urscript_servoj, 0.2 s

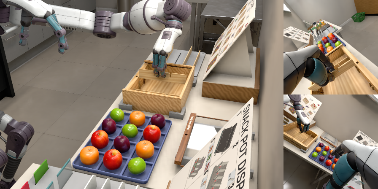R joints 144 58 -72 133 84 -98 73, 576 -172 1101, 0 0 -100, 100 0 0, 119, tips 21 -14 152, 30 130 154, 6 130 155. L joints 108 30 -49 69 97 -91 -57, 873 133 901, 1 -6 -100, 4 100 -6, 0, tips 21 -50 153, 33 -68 154, 10 -66 154. Torso joints 272. Base. Camera 1154 -966 1459, -27 82 -50, 95 31 -1
servoj([2.5213, 1.0155, -1.2500, 2.3192, 1.4671, -1.7137, 1.2682]) # right
rq_move(0) # right
set_thumb([0.021, -0.014, 0.152]) # right
set_index([0.030, 0.130, 0.154]) # right
set_middle([0.006, 0.130, 0.155]) # right
servoj([1.8855, 0.5178, -0.8483, 1.2014, 1.6972, -1.5948, -0.9993]) # left
rq_move(255) # left
set_thumb([0.021, -0.050, 0.153]) # left
set_index([0.033, -0.068, 0.154]) # left
set_middle([0.010, -0.066, 0.154]) # left
set_torso([0.272])
set_base([0.000, 0.000, 0.0000])

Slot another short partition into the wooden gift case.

servoj([1.8689, 0.5183, -0.8486, 1.2026, 1.6903, -1.5843, -1.0094]) # left
set_thumb([0.022, -0.075, 0.143]) # left
set_index([0.031, -0.056, 0.149]) # left
set_middle([0.007, -0.052, 0.147]) # left
set_base([0.000, 0.000, 0.0001])
